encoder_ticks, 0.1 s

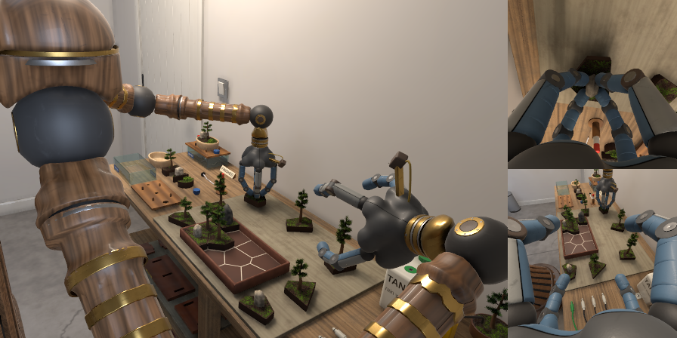R joints 93 49 -66 109 121 -91 77, 533 -393 336, 23 91 -34, 62 -41 -67, 132, tips 0 -76 179, 75 0 179, 0 76 179, -75 0 179. L joints 37 71 -88 78 71 -88 96, 784 222 70, 0 -1 -100, -57 -82 0, 20, tips 0 19 179, 20 -1 179, -1 -21 179, -20 0 178. Torso joints 398. Base. Camera -12 -808 690, 56 74 -38, 81 -58 6
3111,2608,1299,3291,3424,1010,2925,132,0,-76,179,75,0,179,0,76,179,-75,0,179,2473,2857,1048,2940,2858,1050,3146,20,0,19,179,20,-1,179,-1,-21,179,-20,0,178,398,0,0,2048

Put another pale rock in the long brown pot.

3111,2608,1300,3291,3424,1010,2925,133,0,-76,179,76,0,179,0,76,179,-76,0,179,2475,2878,1049,2950,2877,1041,3152,5,0,11,175,7,-1,172,1,-9,173,-10,0,173,397,0,0,2048
